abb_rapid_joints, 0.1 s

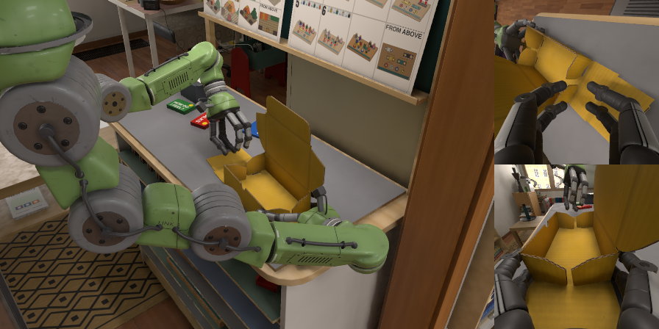R joints 22 11 44 16 113 -125 21, 536 -134 43, 8 96 -27, 100 -9 0, 124, tips 18 -80 140, 18 60 148, -18 60 147, -18 -80 141. L joints 8 7 60 32 89 -134 -21, 552 113 85, -8 -62 -78, -35 75 -56, 30, tips 18 23 146, 18 -23 147, -18 -23 146, -18 23 146. Torso joints 670. Base. Camera -8 -737 718, 48 68 -56, 81 -59 -2
T_ROB_R: MoveAbsJ [22.2,11.2,44.0,16.0,113.2,-125.1,20.9], vmax, fine, tool0;
T_ROB_R: g_MoveTo 123.9;
T_ROB_R: Set_thumb [18.3,-79.7,140.3];
T_ROB_R: Set_index [18.4,60.2,147.9];
T_ROB_R: Set_middle [-18.4,60.3,147.4];
T_ROB_R: Set_ring [-18.4,-80.1,141.5];
T_ROB_L: MoveAbsJ [8.3,6.8,59.6,31.6,88.8,-134.3,-21.4], vmax, fine, tool0;
T_ROB_L: g_MoveTo 29.5;
T_ROB_L: Set_thumb [18.5,22.7,146.4];
T_ROB_L: Set_index [18.4,-22.9,146.7];
T_ROB_L: Set_middle [-18.4,-22.6,146.5];
T_ROB_L: Set_ring [-18.4,22.8,146.4];
Set_torso [669.8];
Set_base [0.0,0.0,0.0];

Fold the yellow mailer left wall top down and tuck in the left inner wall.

T_ROB_R: MoveAbsJ [22.2,11.4,43.5,16.0,113.0,-124.8,20.3], vmax, fine, tool0;
T_ROB_R: g_MoveTo 109.1;
T_ROB_R: Set_thumb [18.3,-71.1,143.5];
T_ROB_R: Set_index [18.4,50.2,149.3];
T_ROB_R: Set_middle [-18.4,25.3,147.4];
T_ROB_R: Set_ring [-18.4,-46.2,149.5];
T_ROB_L: MoveAbsJ [10.8,8.1,61.5,25.9,87.9,-134.1,-9.6], vmax, fine, tool0;
T_ROB_L: g_MoveTo 29.4;
T_ROB_L: Set_thumb [18.5,22.8,146.4];
T_ROB_L: Set_index [18.4,-22.5,146.6];
T_ROB_L: Set_middle [-18.4,-22.8,146.4];
T_ROB_L: Set_ring [-18.4,22.5,146.4];
